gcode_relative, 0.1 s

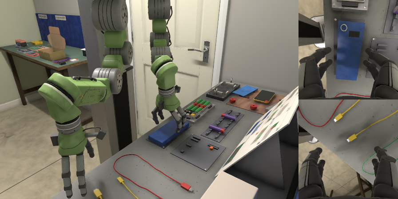R 220 -570 82, 3 2 -100, 58 -82 0, 126, tips 18 -74 147, 18 74 147, -18 74 147, -18 -74 147. L 319 -176 54, 1 17 -98, 99 -15 -1, 85, tips 18 50 147, 18 -50 147, -18 -51 147, -18 50 147. Base. Camera 638 -876 537, -46 77 -44, 87 50 -3

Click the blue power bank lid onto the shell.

T2 G91 G1 X-0.1 Y-1.2 Z-0.2 A-0.2 B-0.1 C-1.0 S85.1
